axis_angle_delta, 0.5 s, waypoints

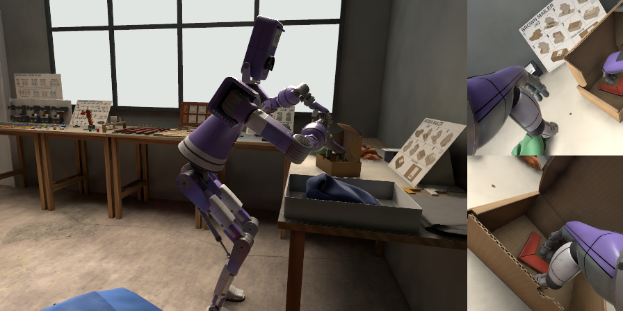R 524 86 819, 7 -12 -99, 88 48 1, 38, tips 15 19 125, 24 73 126, 6 72 126, -10 42 58. L 453 290 1001, 9 0 -100, -100 0 -9, 52, tips 15 -13 124, 23 -80 126, 6 -80 125, -10 -41 66. Base. Camera 353 -1458 1165, -21 96 -20, 97 22 2

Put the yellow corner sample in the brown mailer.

right position: 0.0 0.0 0.5; gripper: 4.9; thumb: 0.0 -0.4 0.0; index: 0.0 0.6 0.0; middle: 0.0 0.7 0.0; ring: 0.0 -0.2 0.8
left position: 0.0 0.0 0.0; gripper: 5.2; thumb: 0.0 0.0 0.0; index: 0.0 0.0 0.0; middle: 0.0 0.0 0.0; ring: 0.0 0.0 0.0
base: 0.0 0.0 0.0
